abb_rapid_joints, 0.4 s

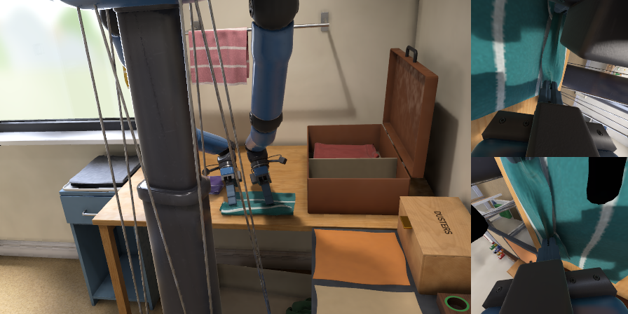R joints -29 22 39 -5 -100 -78, 343 -94 793, -51 -38 -77, 78 17 -60, 2. L joints -15 15 45 30 -97 -64, 308 38 791, -65 -34 -68, -68 -15 72, 4. Torso joints 811. Base. Camera -895 -507 1516, 85 37 -38, 37 -93 -8
T_ROB_R: MoveAbsJ [-28.8,21.8,39.4,-5.2,-100.2,-77.7], vmax, fine, tool0;
T_ROB_R: g_MoveTo 2.2;
T_ROB_L: MoveAbsJ [-15.4,15.1,44.9,30.1,-97.0,-64.1], vmax, fine, tool0;
T_ROB_L: g_MoveTo 3.6;
Set_torso [810.8];
Set_base [0.0,0.0,0.0];

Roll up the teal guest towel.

T_ROB_R: MoveAbsJ [-28.6,23.8,35.3,-5.5,-97.7,-77.5], vmax, fine, tool0;
T_ROB_R: g_MoveTo 5.2;
T_ROB_L: MoveAbsJ [-15.1,16.1,43.4,29.2,-95.3,-65.1], vmax, fine, tool0;
T_ROB_L: g_MoveTo 5.3;
Set_base [0.0,-0.1,0.0];
